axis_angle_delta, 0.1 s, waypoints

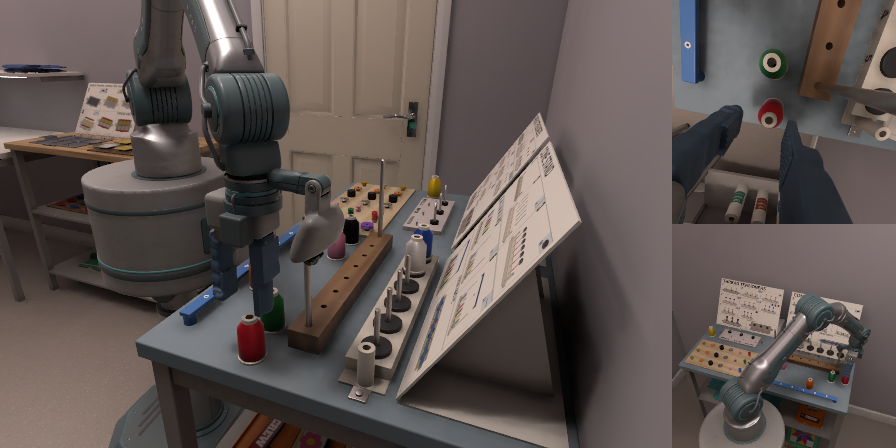R 482 -410 97, 0 0 -100, 98 -18 0, 49. Base. Camera 716 -834 395, -27 89 -37, 95 30 1

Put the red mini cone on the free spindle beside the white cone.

position: 0.0 0.1 -0.5; rotation: -0.24 -0.28 0.93 1.1
base: 0.0 0.0 0.0
